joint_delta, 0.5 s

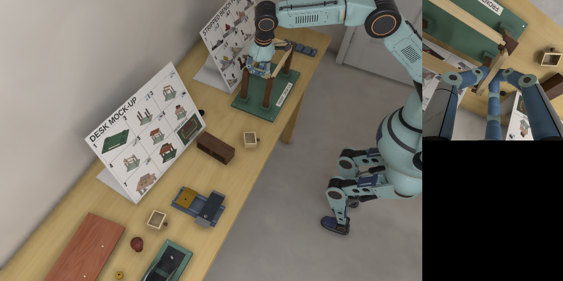R joints -23 33 58 -8 81 -66, 549 212 198, 1 -8 -100, -1 100 -8, 6, tips 0 -15 147, 6 6 145, -6 6 145. Torso joints 226. Base. Camera 223 1213 1167, 28 -53 -80, -88 -47 1

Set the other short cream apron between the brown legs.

R501502511500487500494t500511495i492494495m508494495 B500500500
